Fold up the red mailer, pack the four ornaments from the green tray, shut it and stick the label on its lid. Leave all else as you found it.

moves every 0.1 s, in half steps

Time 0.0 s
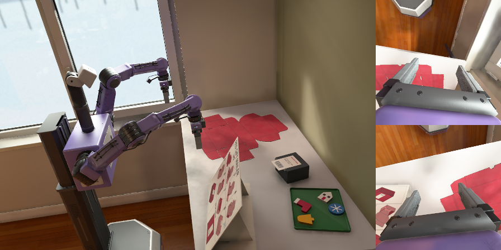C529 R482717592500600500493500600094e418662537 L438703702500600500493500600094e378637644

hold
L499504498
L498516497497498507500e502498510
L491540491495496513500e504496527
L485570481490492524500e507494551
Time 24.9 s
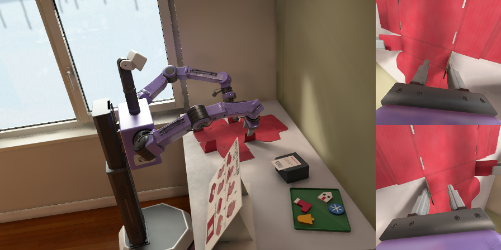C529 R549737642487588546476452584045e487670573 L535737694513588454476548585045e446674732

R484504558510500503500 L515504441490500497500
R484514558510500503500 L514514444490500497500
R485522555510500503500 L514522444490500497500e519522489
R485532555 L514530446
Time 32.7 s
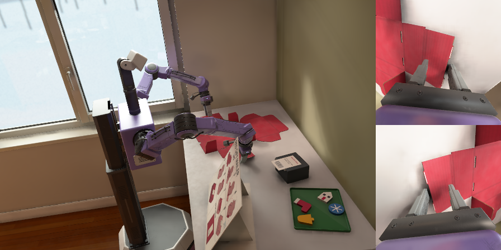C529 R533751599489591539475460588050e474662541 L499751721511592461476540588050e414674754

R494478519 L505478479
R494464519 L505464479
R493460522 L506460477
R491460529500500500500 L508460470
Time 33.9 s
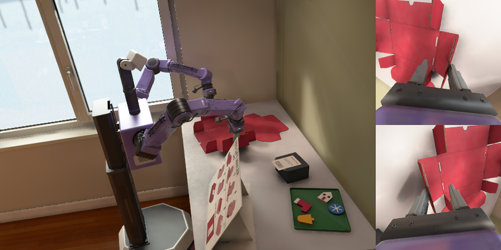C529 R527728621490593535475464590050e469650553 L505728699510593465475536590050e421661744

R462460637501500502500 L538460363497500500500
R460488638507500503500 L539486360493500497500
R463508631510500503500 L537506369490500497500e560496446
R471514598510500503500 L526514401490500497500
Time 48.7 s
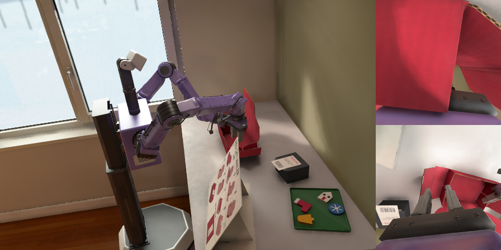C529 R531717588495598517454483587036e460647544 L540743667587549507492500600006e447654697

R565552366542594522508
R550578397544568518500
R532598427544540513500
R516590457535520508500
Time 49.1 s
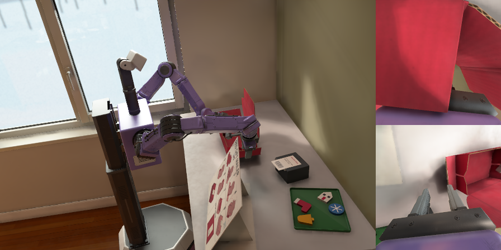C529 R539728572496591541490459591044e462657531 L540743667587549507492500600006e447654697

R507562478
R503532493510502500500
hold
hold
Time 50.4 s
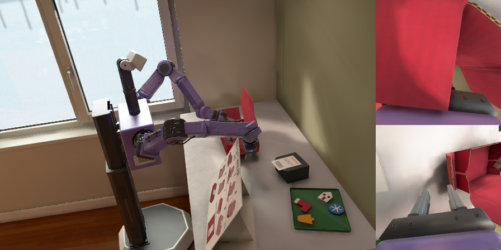C529 R539732581496588547492453588044e464660531 L539743675586550507492500600006e445653702

R458500635 L476504639500504497500e458532666
R444506632500506500500 L469504641500506497500
R435510619500506500500e489468530 L467504633500506497500e433542655
R438514590500506500500 L470504607500506497500
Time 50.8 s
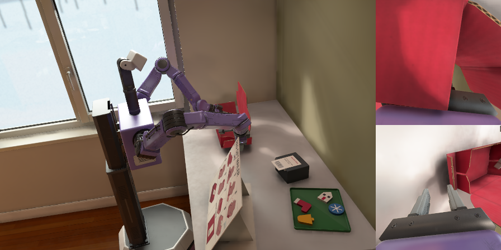C529 R531732601497588547494453588044e464654537 L534743695586550504495500600006e438657725

R449514563500506500500 L476506580
R468512535 L487508551501502494500
R483506517 L493512529500500493500
R493504507
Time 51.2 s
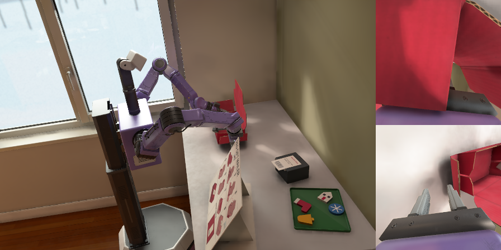C529 R526734606498588547496453588044e462652539 L532743703587549503497500600006e432660736

L500514510
hold
hold
hold
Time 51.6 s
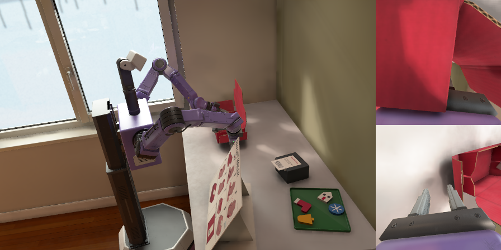C529 R525734606498588547496453588044e462652539 L532743703587549503497500600006e431661737

hold
hold
R502500503
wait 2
R506500505 L501512502
R512500506 L502512499
R513500508
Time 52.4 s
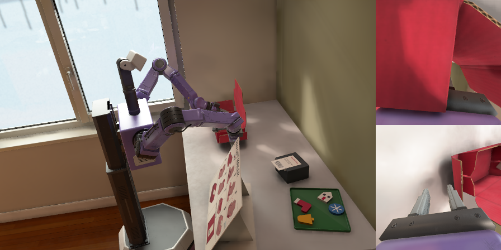C529 R526734607498588547496453588044e463652539 L532743703587549503496500600006e431661736

L502512499
hold
hold
hold
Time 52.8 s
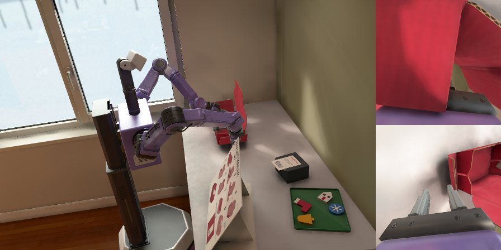C529 R527734608498588547496453588044e464652540 L532743702587549503497500600006e432661736

R502520513513498501506
R500536527526496502510
R498532553539496504500
R497514573549498504500
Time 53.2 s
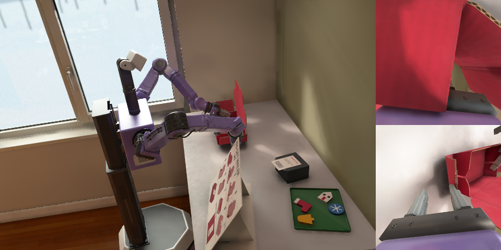C529 R527738612496582558495442582054e466657537 L532743702587549503497500600006e432661736

R495502587557498504500
R495506591558500503500
R497518583553500502500
R498526574543502502500
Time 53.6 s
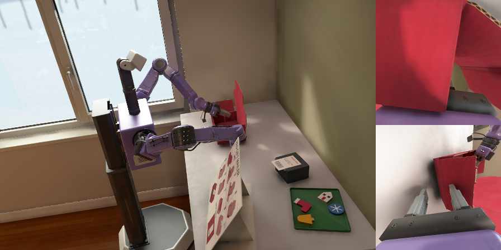C529 R526739625495562578496422562054e472669531 L532743702587549503497500600006e431661736

R498522567
R498510563510500500494
R496498561490500500500
R496492561470500499493
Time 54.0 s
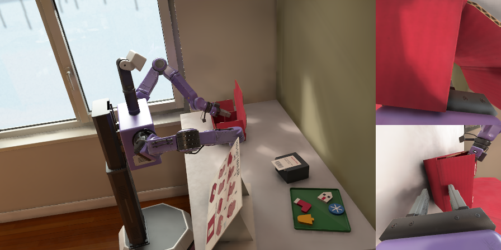C529 R525739634495557582496418557042e476674532 L532743702587549503497500600006e432661736

R496490561450500498500
R498492560434500497500
R499498557422500496500
R498506553413500495500
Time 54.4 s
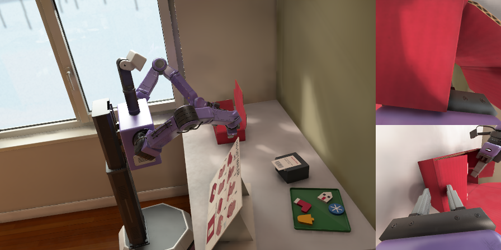C529 R525738642496579561496439579041e476658551 L532743702587549503497500600006e432661736

R500524542405500493500
R499540530399500492500
R500548514408500494500
R502552503422500493500
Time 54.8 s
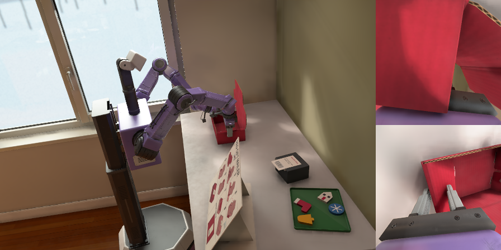C529 R524742646498598518494482598042e470650584 L531743702587549503497500600006e432661736

R502550496443500496500
R504548492463500496496
R504548492477500499500
R504548495487500499500
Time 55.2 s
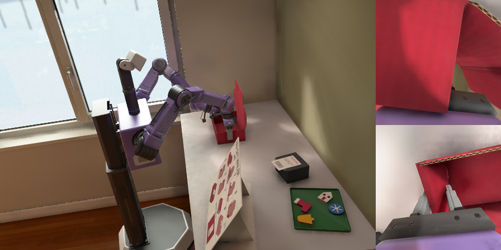C529 R524749645500600498494502600038e468654598 L531743702587549503497500600006e432661736

R503538493
R502524489500500500493
R501510484504500499500
R503506483508500501493
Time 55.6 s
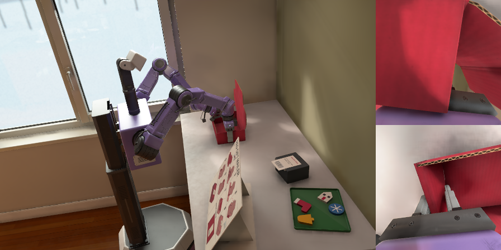C529 R525751644500600499494501600030e469655599 L531743702587549503497500600006e432661736

R502504482508500501500
R503502483508500501493
hold
R505502489500500500493
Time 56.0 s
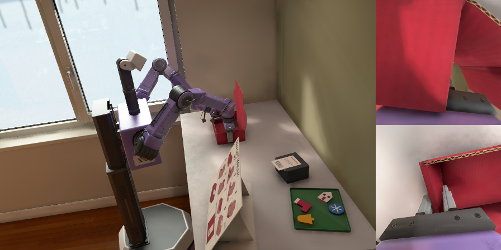C529 R524751643499600505494495600021e470653594 L531743702587549503497500600006e431661736

R506502491487500499500
R504506492479500498493
R504516492477500499500
R504528495
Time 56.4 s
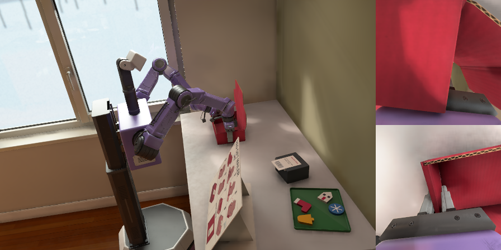C529 R524751642500600500494500600018e469654596 L531743702587549503497500600006e432661736

R504536495
R504544495490500500493
R504546495490500500504
R504546495490500500504
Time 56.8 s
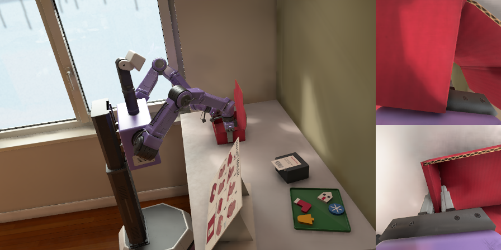C529 R524751642501600499494501600017e469654597 L531743702587548503497500600006e432661736

hold
R503542498 L503514505500498497500
R503542498
R502542496
hold
L505514504
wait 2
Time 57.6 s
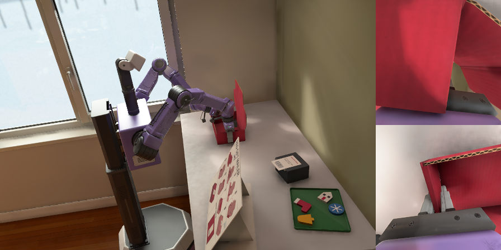C529 R525752642501600499494502600016e469654598 L531743702587548503497500600006e432661736

R503528498494502502510e508510504
R502510499497502502508e503502498
R508456501503502500500
R504504502500500500500 L506506501500500500500
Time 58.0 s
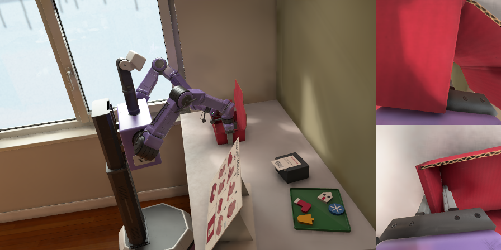C529 R524754642500600497493503600024e470655599 L531743702587548503496500600006e432661736

hold
hold
L506506501500500500500
hold
R504502499500500500500
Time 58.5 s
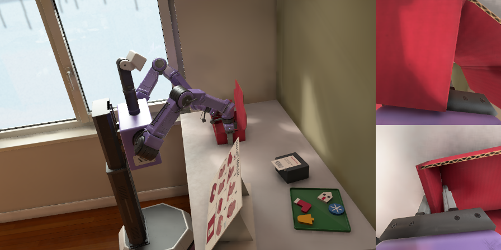C529 R524754642500600498493502600024e470655598 L531743702587549503497500600006e431660736

R506496498503500500500
R508492497504500499476
R508490497507500500500
R505490497
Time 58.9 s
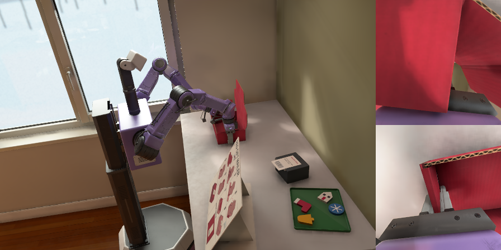C529 R525754642500600500493500600013e470654597 L532742702587549503497500600006e431660736

R504490499504500499500
R503490500
R503490500507502500500
R501490502510502500500
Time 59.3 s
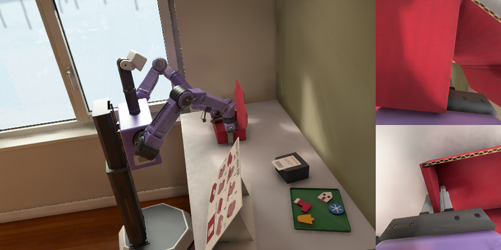C529 R525753641500600498493502600013e470654597 L532742702587549503497500600006e432660736

hold
hold
hold
hold
R501500502502500499500
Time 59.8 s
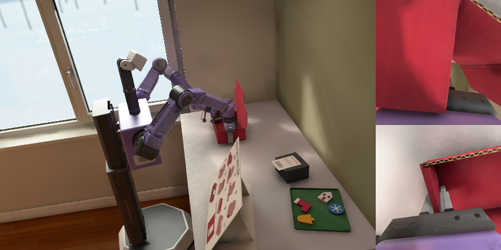C529 R525752641500600498493502600013e469654597 L532742702587549503497500600006e432660736

R503506500492500499500
R503516500
R501524502
R500530500
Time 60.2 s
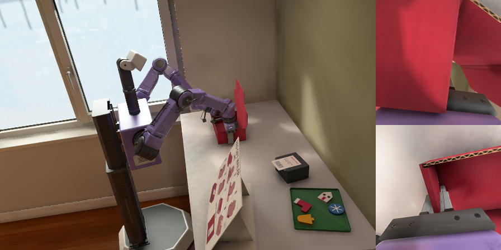C529 R525753641500600498493502600013e470655598 L532742702587549503497500600006e432660735

R500528500
R499524498 L501506504
R499520498
R500510500
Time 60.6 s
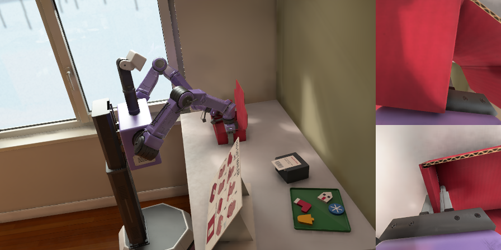C529 R525754641500600499493501600013e470655597 L532742702587549503497500600006e432660736

R500498500494502499511
R500494500
R500492500
R500492500
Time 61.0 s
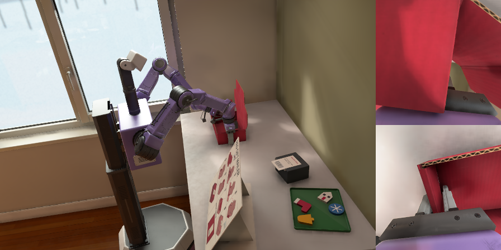C529 R525753642500600497494503600024e470655598 L532742702587549503497500600006e431660736

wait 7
R500502500
hold
hold
hold
